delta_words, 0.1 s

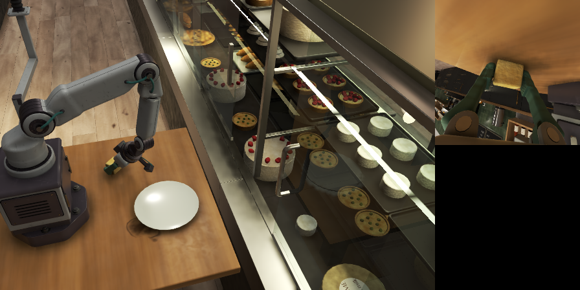R -332 906 966, -59 74 32, -47 1 -88, 44. Camera 1632, 2 64 77, 100 -2 0

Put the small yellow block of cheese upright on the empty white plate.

R right 1 up 9 near 1 close 2
